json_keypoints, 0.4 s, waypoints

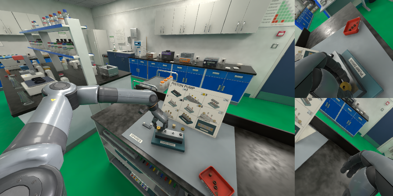R 489 -414 222, 0 1 -100, 97 -22 0, 56, tips 17 11 124, 27 83 125, 6 83 124, -16 83 121. L 550 141 108, 1 10 -100, -5 99 10, 15, tips 17 -28 123, 25 -60 124, 6 -60 124, -13 -42 57. Base. Camera 133 36 584, 78 34 -52, 40 -92 0
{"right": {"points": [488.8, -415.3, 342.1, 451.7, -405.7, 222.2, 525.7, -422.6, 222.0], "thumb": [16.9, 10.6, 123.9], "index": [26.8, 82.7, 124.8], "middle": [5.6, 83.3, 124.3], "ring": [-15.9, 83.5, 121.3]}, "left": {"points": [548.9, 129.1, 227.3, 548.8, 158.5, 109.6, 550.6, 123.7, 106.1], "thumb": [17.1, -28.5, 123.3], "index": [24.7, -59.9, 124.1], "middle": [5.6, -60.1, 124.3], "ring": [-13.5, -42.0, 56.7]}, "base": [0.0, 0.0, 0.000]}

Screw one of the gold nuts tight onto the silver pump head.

{"right": {"points": [488.9, -415.7, 341.8, 451.8, -406.1, 221.9, 525.7, -422.9, 221.6], "thumb": [17.0, 10.6, 123.9], "index": [27.0, 82.5, 124.8], "middle": [5.6, 83.1, 124.2], "ring": [-15.4, 83.7, 121.3]}, "left": {"points": [538.6, 136.1, 227.0, 555.8, 150.8, 108.7, 541.1, 137.3, 106.6], "thumb": [18.1, -45.0, 118.5], "index": [23.7, -52.1, 121.4], "middle": [5.6, -51.2, 120.3], "ring": [-13.3, -41.2, 57.3]}}
